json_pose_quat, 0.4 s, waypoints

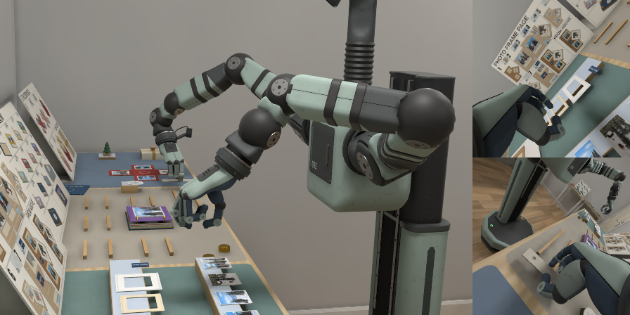R 391 -471 26, -10 -1 -100, -13 99 0, 8, tips 14 24 91, 15 52 92, 6 37 56, -8 35 50. L 469 330 134, 1 -1 -100, -100 0 -1, 9, tips 15 -24 91, 15 -55 92, 5 -37 62, -8 -34 55. Base. Camera 648 1364 469, -22 -96 -19, -97 22 3
{"right": {"position": [0.391, -0.471, 0.026], "rotation": [0.050, 0.063, -0.997, 0.003], "gripper": 0.008, "thumb": [0.014, 0.024, 0.091], "index": [0.015, 0.052, 0.092], "middle": [0.006, 0.037, 0.056], "ring": [-0.008, 0.035, 0.050]}, "left": {"position": [0.469, 0.330, 0.134], "rotation": [0.001, -0.706, 0.708, -0.005], "gripper": 0.009, "thumb": [0.015, -0.024, 0.091], "index": [0.015, -0.055, 0.092], "middle": [0.005, -0.037, 0.062], "ring": [-0.008, -0.034, 0.055]}, "base": [0.000, 0.000, 0.000]}

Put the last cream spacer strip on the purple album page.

{"right": {"position": [0.391, -0.469, 0.043], "gripper": 0.000, "thumb": [0.014, 0.027, 0.089], "index": [0.015, 0.048, 0.090]}, "left": {"thumb": [0.015, -0.024, 0.090]}}
